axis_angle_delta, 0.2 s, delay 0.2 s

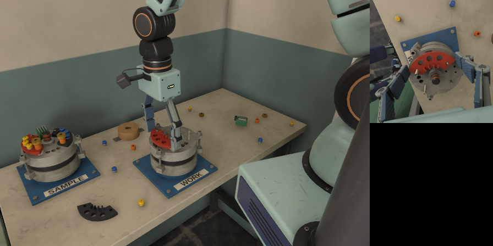R 370 235 125, 0 -2 -100, 93 37 -1, 102. Base. Camera -203 349 513, 82 -25 -52, -29 -96 0

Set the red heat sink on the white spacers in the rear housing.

position: 0.0 0.0 -0.2; rotation: 0.55 -0.82 -0.16 0.1; gripper: 11.3
base: 0.0 0.0 0.0
